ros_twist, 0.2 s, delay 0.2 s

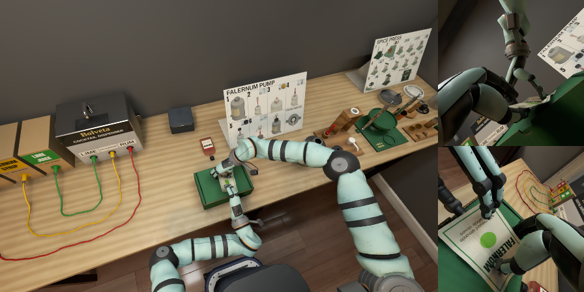R 540 -8 976, 0 0 -100, 8 100 0, 40, tips 14 13 104, 18 66 105, 4 65 105. L 467 -9 996, 86 4 -50, -50 -6 -86, 23, tips 15 -19 105, 17 -54 105, 4 -54 105. Base. Camera 233 150 1797, 47 -20 -86, -32 -95 5

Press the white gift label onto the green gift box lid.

right_twist: {linear: {x: 0.000, y: 0.000, z: 0.000}, angular: {x: 0.00, y: 0.00, z: 0.00}}
right_gripper: {position: 0.041}
right_thumb: {thumb_x: -0.004, thumb_y: -0.003, thumb_z: 0.005}
right_index: {index_x: 0.000, index_y: 0.000, index_z: 0.000}
right_middle: {middle_x: 0.000, middle_y: 0.000, middle_z: 0.000}
left_twist: {linear: {x: -0.075, y: 0.001, z: 0.021}, angular: {x: 0.00, y: 0.00, z: 0.00}}
left_gripper: {position: 0.019}
left_thumb: {thumb_x: 0.000, thumb_y: 0.000, thumb_z: 0.000}
left_index: {index_x: 0.000, index_y: 0.000, index_z: 0.000}
left_middle: {middle_x: 0.000, middle_y: 0.000, middle_z: 0.000}
cmd_vel: {linear: {x: 0.000, y: 0.000}, angular: {z: 0.00}}
